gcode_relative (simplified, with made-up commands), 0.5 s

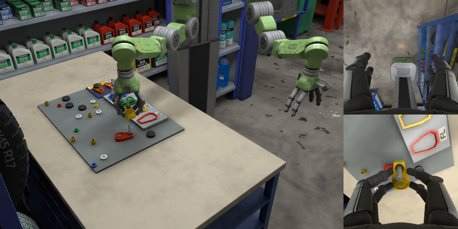R 318 -597 124, 1 -1 -100, 31 95 0, 26, tips 19 -22 145, 18 20 145, -18 27 146, -18 -25 146. L 601 57 76, 0 0 -100, 0 -100 0, 126, tips 18 74 147, 18 -74 147, -18 -74 147, -18 74 147. Base. Camera 1335 -1005 826, -72 42 -55, 51 86 -1

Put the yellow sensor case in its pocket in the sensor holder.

T1 G91 G1 X-54.2 Y38.1 Z-5.6 A0.2 B0.2 C48.6 S11.4
